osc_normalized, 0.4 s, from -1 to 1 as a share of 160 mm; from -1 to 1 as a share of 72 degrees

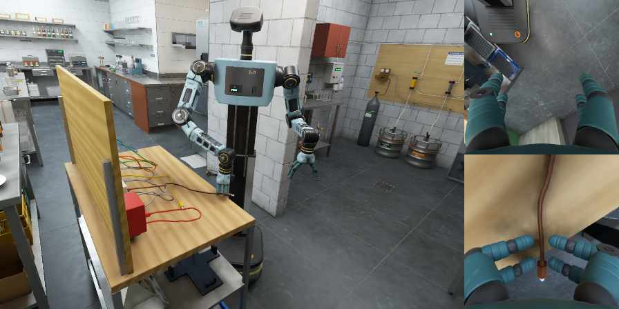R 354 -75 845, 1 -11 -99, -99 -11 0, 18, tips 19 -17 109, 19 16 108, -19 16 108, -19 -16 108. L 272 340 952, 0 0 -100, 0 100 0, 112, tips 19 66 131, 19 -66 131, -19 -66 131, -19 66 131. Base. Camera 1453 27 1540, -92 -5 -39, -7 100 5

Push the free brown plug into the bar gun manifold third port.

[0.000, 0.000, 0.000, 0.000, 0.000, 0.000, 0.83, 0.000, 0.033, -0.001, 0.000, -0.036, -0.004, 0.000, -0.036, -0.004, 0.000, 0.035, -0.005, 0.000, 0.000, 0.000, 0.000, 0.000, 0.000, -1.00, 0.000, 0.000, 0.000, 0.000, 0.000, 0.000, 0.000, 0.000, 0.000, 0.000, 0.000, 0.000, 0.000, 0.000, 0.000]
